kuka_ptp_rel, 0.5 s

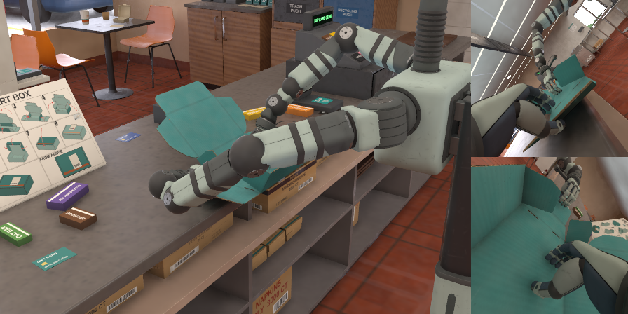R joints 110 8 33 83 -2 -16 -70, 538 10 954, 0 1 -100, 32 95 1, 46, tips 13 10 104, 18 69 105, 3 69 105, -11 71 102. L joints 81 49 48 51 -55 -71 -74, 522 264 982, 6 -57 -82, -7 82 -57, 29, tips 13 -19 104, 18 -60 105, 3 -62 105, -10 -61 102. Torso joints 816. Base. Camera -327 1323 1654, 53 -75 -39, -82 -57 -2

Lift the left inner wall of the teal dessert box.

R: GRIP(48.0)
L: PTP_REL {A1 11.93, A2 -1.82, A3 -18.14, A4 7.99, A5 -2.42, A6 9.17, A7 -0.15}
L: GRIP(22.0)
L: SET_thumb({thumb_x 0.1, thumb_y -5.0, thumb_z -0.6})
L: SET_index({index_x -0.1, index_y 4.8, index_z -0.2})
L: SET_middle({middle_x 0.0, middle_y 3.3, middle_z 0.3})
L: SET_ring({ring_x 0.0, ring_y 5.3, ring_z 0.0})
